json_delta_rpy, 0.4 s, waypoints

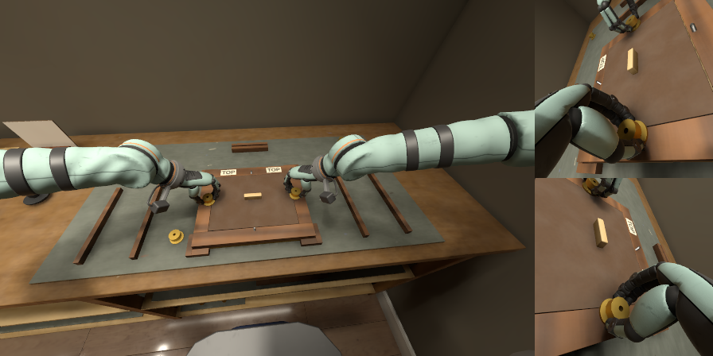R 487 -128 52, -1 0 -100, 70 71 -1, 21, tips 11 22 104, 20 56 105, 5 55 105. L 485 122 51, 0 1 -100, -53 85 1, 21, tips 14 -22 104, 20 -55 105, 5 -56 105. Base. Camera 182 -8 463, 66 -8 -75, -9 -100 2

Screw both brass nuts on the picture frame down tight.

{"right": {"position": {"x": 1.0, "y": 0.4, "z": 0.6}, "rotation": {"roll": 0.4, "pitch": -0.1, "yaw": -45.1}, "grip": 0.08, "thumb": {"thumb_x": 3.1, "thumb_y": 12.5, "thumb_z": -3.1}, "index": {"index_x": -1.2, "index_y": -6.7, "index_z": -1.8}, "middle": {"middle_x": -0.1, "middle_y": -5.9, "middle_z": -2.1}}, "left": {"position": {"x": 0.8, "y": -0.1, "z": 0.9}, "rotation": {"roll": -0.3, "pitch": 0.3, "yaw": -44.3}, "grip": 0.07, "thumb": {"thumb_x": -0.1, "thumb_y": -12.7, "thumb_z": -3.4}, "index": {"index_x": -1.1, "index_y": 7.1, "index_z": -1.7}, "middle": {"middle_x": 0.0, "middle_y": 6.9, "middle_z": -2.2}}, "base": {"forward": -0.1, "left": 0.2, "turn_left": 0.0}}
